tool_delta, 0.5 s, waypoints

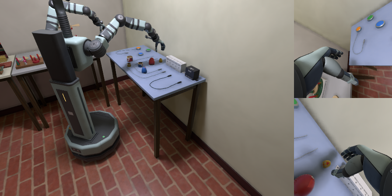R 100 531 1496, 0 100 0, 80 0 60, 53, tips 13 7 105, 18 73 105, 3 72 105, -10 73 102. L -433 399 1616, 0 100 0, -33 0 -94, 81, tips 13 10 103, 18 -89 104, 3 -89 105, -11 -90 102. Base. Camera 1416, -2 59 81, 100 3 0

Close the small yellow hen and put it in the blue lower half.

R500524562499499521501t500498500i500499501m500500500r500501500 L500501500 B500500500
